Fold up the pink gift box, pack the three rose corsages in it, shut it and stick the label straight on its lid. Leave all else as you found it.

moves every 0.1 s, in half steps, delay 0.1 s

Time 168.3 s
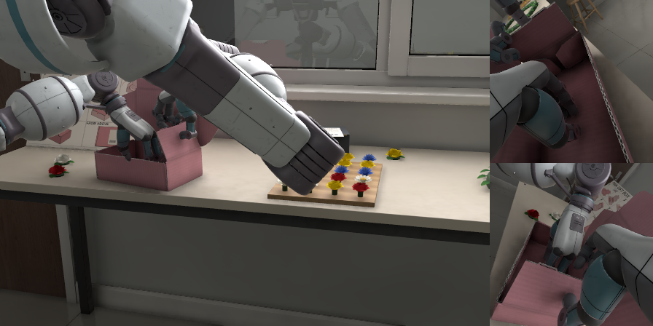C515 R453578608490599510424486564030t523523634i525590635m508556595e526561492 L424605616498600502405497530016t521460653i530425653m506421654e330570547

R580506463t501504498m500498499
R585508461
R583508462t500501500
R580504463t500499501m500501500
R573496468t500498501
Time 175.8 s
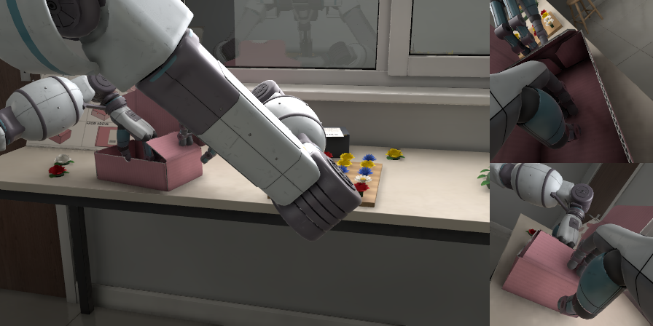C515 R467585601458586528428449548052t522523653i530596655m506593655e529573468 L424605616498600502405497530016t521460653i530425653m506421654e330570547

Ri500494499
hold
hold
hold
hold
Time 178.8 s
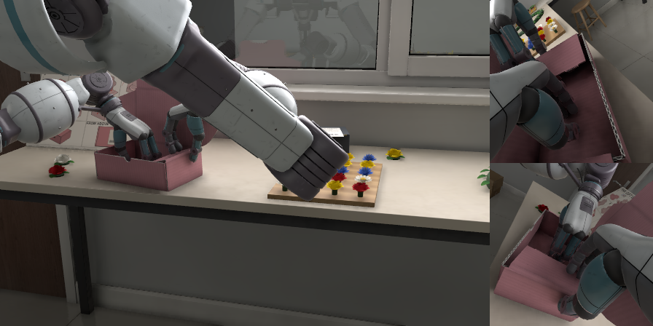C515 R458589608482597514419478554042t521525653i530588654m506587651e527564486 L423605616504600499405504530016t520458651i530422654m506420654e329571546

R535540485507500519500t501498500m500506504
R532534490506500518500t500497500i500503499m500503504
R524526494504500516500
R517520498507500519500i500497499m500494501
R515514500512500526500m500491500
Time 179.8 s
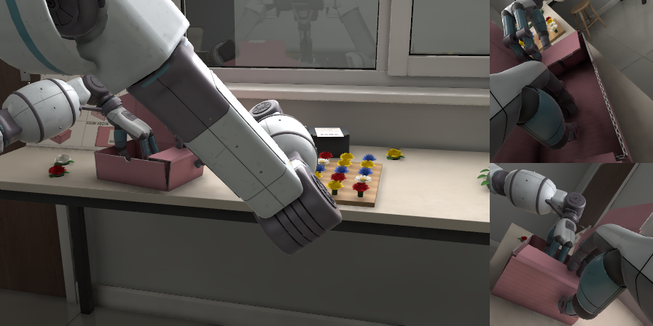C515 R463588605447576537436436542048t521523653i530592654m506591655e521579468 L423605616503600499405504530017t522458651i530422654m506420654e329571546

R493506511
R494506509m499501499
hold
Rt500502500m500501500
hold
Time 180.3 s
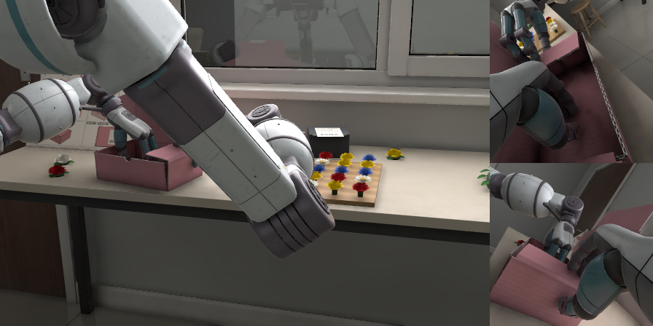C515 R461588606445575538438433541050t521522653i530593654m505592654e519581468 L423605616503600499405503530017t522458651i530422654m506420654e329571546

hold
hold
R500510506
hold
R501510504m500501500
Rm500499500
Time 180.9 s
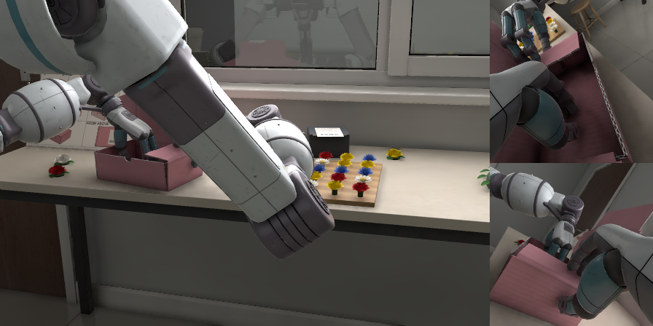C515 R461588606445575538438433541050t521523653i530593654m506593654e518581468 L423605616503600499405504530017t522458651i530422654m506420654e329571546

Rm500499500
Rt500501500m500499500
R500510508495500495500t500504500i500497500m501500500
R495514509489500487500t500501500i500493500
R494514509483498479500t500499500i500490500
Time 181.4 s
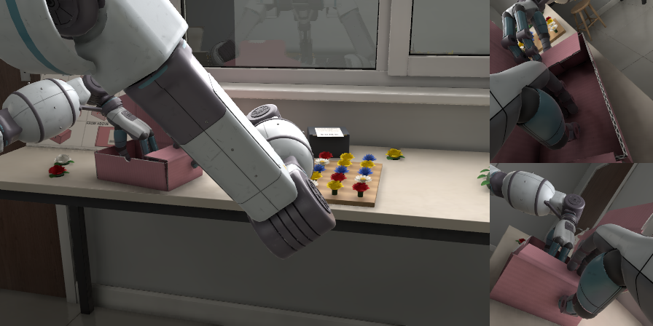C515 R461589606447577536436436542048t521525653i530592654m506594655e519581468 L423605616503600499405503530017t522458651i530422654m506420654e329571546

R494516509481498472500t500506499i500498499m499498499e541454532
R495514511479500470500
R495514509478500467500t501507499i500500499m499497499
R495514509478500467500i500498500m500498500
R495516509478500467500
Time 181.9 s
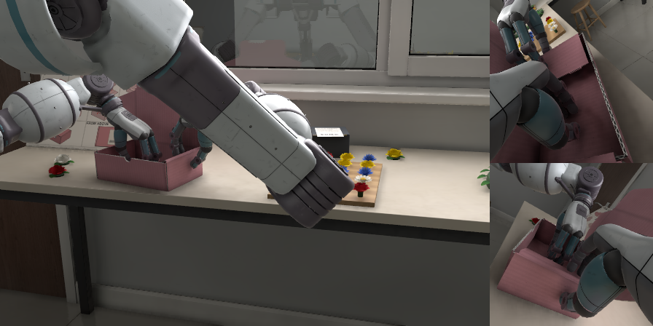C515 R460592606471594520422465552039t522531652i530588654m505592654e528568479 L423605616503600499405503530017t522458651i530422654m506420654e329571546

R496520507477500469500
R496520507477498469500t500502500i500499500m500498500
R498522508481500472500i500498500
R497522510485500477500
R498518508490500485500
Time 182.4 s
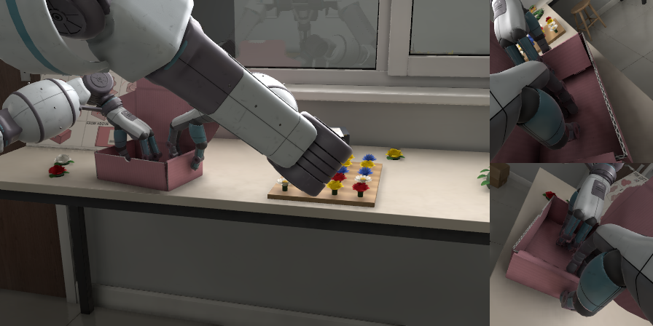C515 R460596606494600505417492556035t522533652i530587654m506590654e528561489 L423605616503600499405504530017t522458651i530422654m506420654e329571546

Rt500501500i500498500m500498500
hold
Rt500502500
Ri500498500
R500508506m500498500
R496514507497496497500t500502500
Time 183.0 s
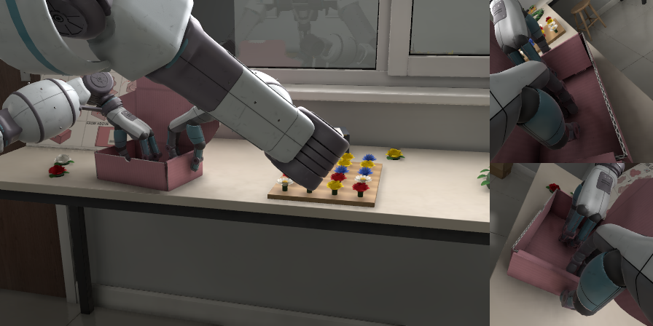C515 R460597606499600502417498556033t522534652i530586654m506589654e527559492 L423605616503600499405504530017t522458651i530422654m506420654e329571546

R492520508495492495500t500503500i500497500m500498500
R494524509494494492500t500505499m500498500
R498524508494498492500t500506499i500497500m500498500
R503520505496500493500t500508498i500496499m500497499
R503520503497500495500t501509498i500496499
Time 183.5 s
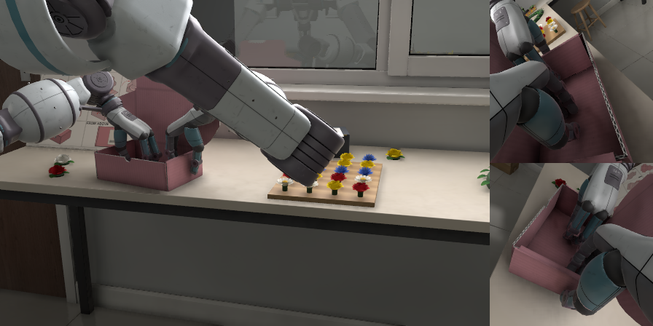C515 R460599607504600498415504553031t522534653i530583654m506586654e525558495 L423605616503600499405503530017t522458651i530422654m506420654e329571546

R506520502t501510498i500496499m500497500
R506518502499500502500
R508516502501500504500t501509498i500496499
R508518502501500504500t501510498i500494499m500497499
R508518500501500504500t501510498
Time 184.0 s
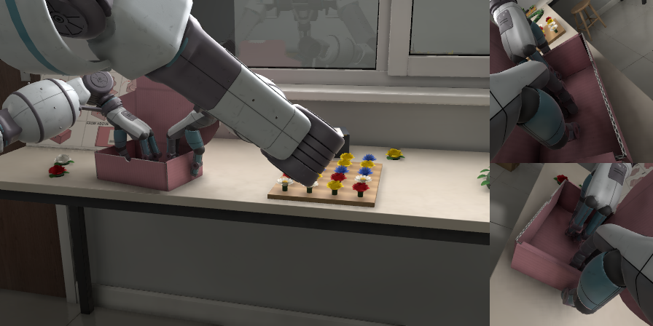C515 R461601606504600498415504553023t522539652i530581653m506584654e526559494 L423605616503600499405504530017t521458651i530422654m506420654e329571546

R508516500501500504500t501510498i500493499m500496499
R510514501504500509500i500491498
R510514501508500515500t501510497m501494498
R510512501511500522500t501510497i500489497
R511510499512500524500t502512497i499487497m500492498
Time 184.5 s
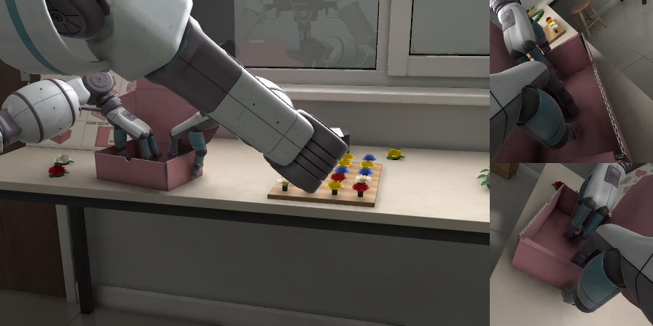C515 R461601606497600503415496552022t522541651i530582654m506584654e527561490 L423605616504600499405504530016t521458651i530421654m506420654e329571546

R511508499514500524500
R510506501516500525500t502511497i500487496m500492497
R508504502513500522500t502512497i500486496m500492498
R505504503510502517500t502513496i500487496m500493498
Rt502513496i500487496m500493498
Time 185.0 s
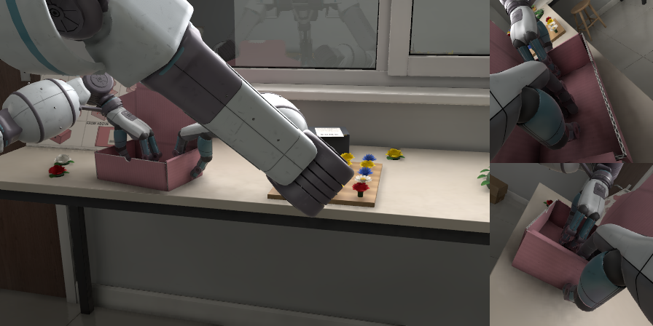C515 R463601605477596515418473550013t522546651i530578653m506580653e528568480 L423605616503600499405504530017t522458651i530422654m506420654e329571546

R501504504499500502500t502515495i500488496m501494498
R496506507492498490500t502516495i500488496m501494498e507480520
R491508510485500477500t502517494m500495498
R491510510481500470500t502518494i499488496m500495498
R491514510481500472500t502519493m500495498
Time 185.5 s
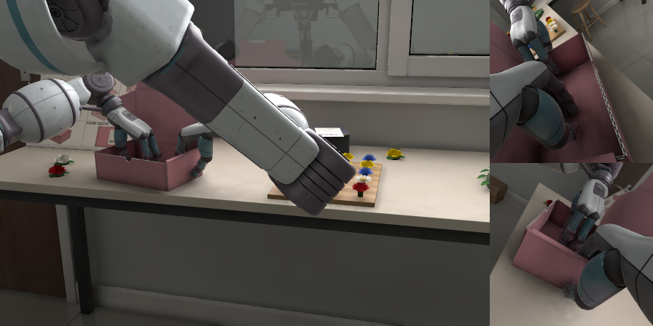C515 R463601605481597513417477551005t522548651i530572652m506574652e529565482 L424605616503600499405503530017t522459651i530422654m506420654e329571546

R491518510483500477500t502520492i499488496
R493520511487500480500t503522492i500488496m500495499
R495520509491500487500t503523491i500487496
R496520507t503524490i500487495m500495498
hold
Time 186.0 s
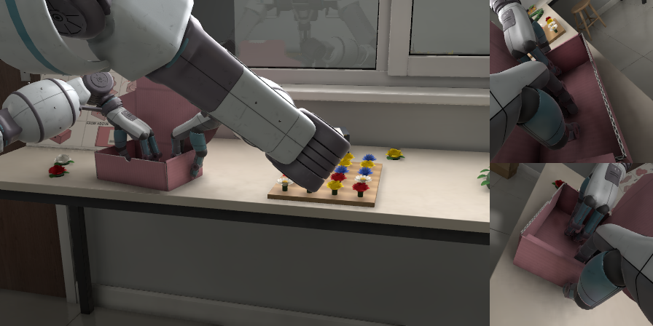C515 R462601605500600501415499553004t522547651i530570652m506572652e528559491 L424605616503600499405503530017t521458651i530422654m506420654e329571546

hold
hold
hold
R498522506 L498526499
R498522508496500501500 L498504499
R498522508493500502500 L499484502
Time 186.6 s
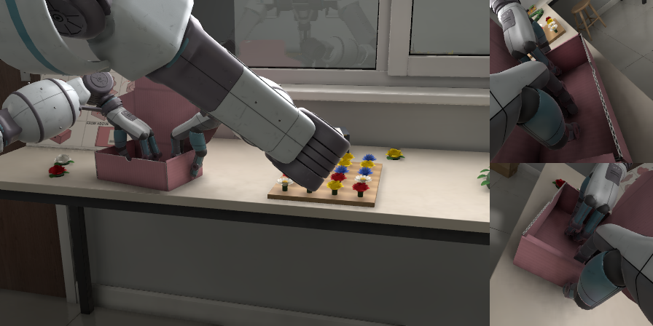C515 R462601605500600501415499553004t522547651i530570652m506572651e528559491 L423605616503600499405503530017t521458651i530422654m506420654e329571546

R498524506493500502500 L499464502
R501524502494500500500 L505440491t500502500i500499500
R502524501494500500500 L513428476t500501500
R502526501496500501500 L525426459501506498500
L537434446501510498500
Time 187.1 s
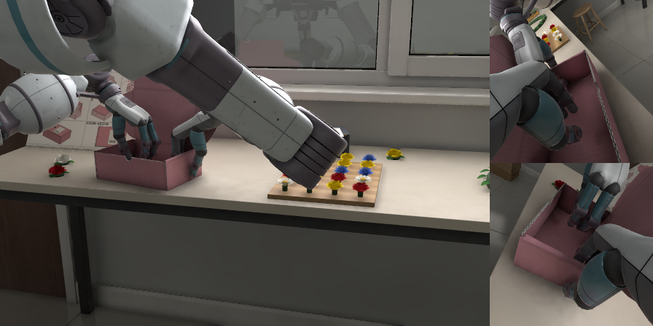C515 R462601606498600496415500552004t522547651i530570652m506573651e526559493 L425591613504600499405504530024t521464653i530420655m506420654e328569548

L551454433501516498500
L558476429503520497500
L561496435501518496500
L553506448501514498500
L547512463
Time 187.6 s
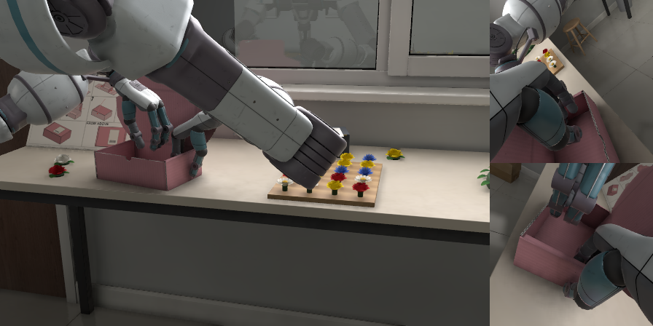C515 R462601606497600497415499552004t522548651i530571652m506573651e526559493 L438582596507600501410506543024t521464653i530420655m506420654e334571547

L540516475
L523514490
L509508498
hold
hold
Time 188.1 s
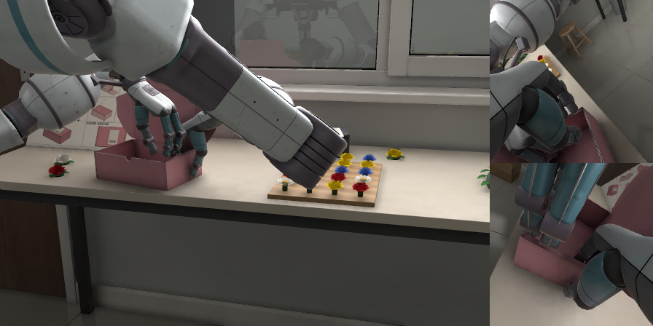C515 R462601606497600497415499552004t522548651i530571652m506573651e526559493 L445584591507600501411506545024t521465653i530420655m506420654e337572546

hold
hold
L501504502
L500502500
hold
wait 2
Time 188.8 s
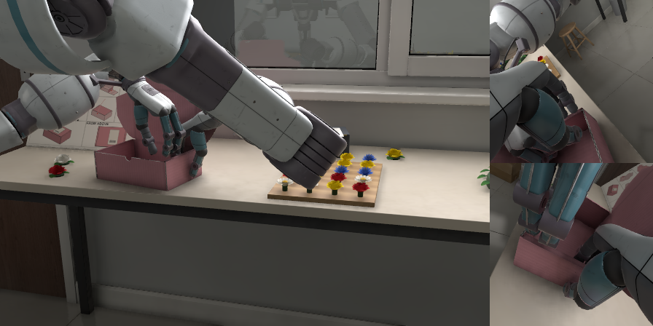C515 R462601606497600497415499552004t522548651i530571652m506573651e526559493 L445584590507600501411506545024t521465653i530420655m506420654e337572546

R499524502494500500500 L499510504500502500500
R501524504491500502500 L499514504
R501524504493500502500 L499518504
L499518504
R499524502 L499520504
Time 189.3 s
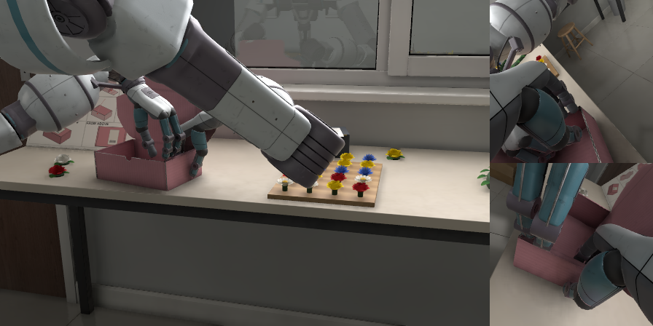C515 R462601606495600494415499552004t523548651i530571652m506573651e526559494 L444586590507600501411506546024t521465653i530420655m506420654e337573546

L498528506
R499524504497500497500 L497536505
R499524504493500494500 L496546507499500502500
R497524505490500489500 L494554507
R497524505486500482500 L494564509i500498501
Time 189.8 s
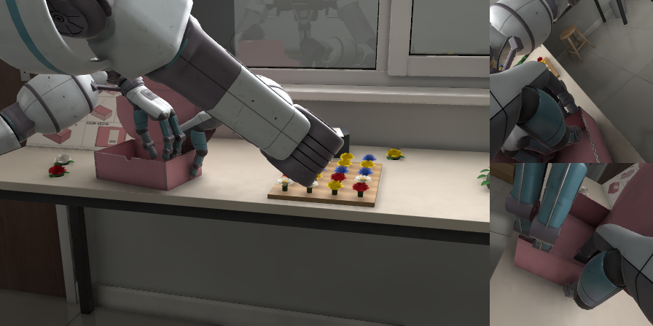C515 R462602606498600492415503553004t522548651i530571653m506573652e525558496 L445587590510599499412510546023t521465653i530421653m506420654e336574544

R494524507484500475500 L492572508i500497502
R494524507482500473500 L491580510
R494524507481500472500 L491580510i500497503
R504510509502500507500 L503508511499500502500
L504508509499500502500i501497504
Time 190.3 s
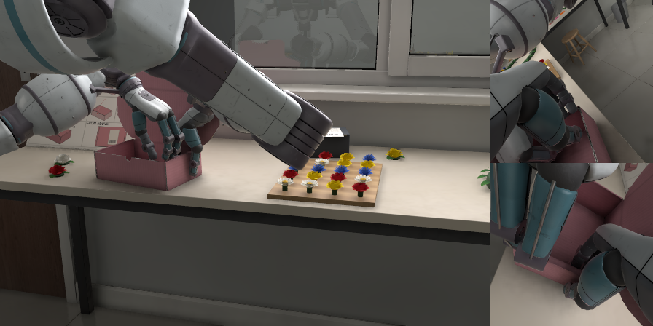C515 R461601606516597483418523552005t521547651i530570652m506573651e522553504 L444587590513599497412513546024t521464653i529420653m506420654e336574544

hold
Li500500501
R502510501498500499500 Li500498500
hold
R504510501499500502500t502513496i500493498m500497500 L500508500
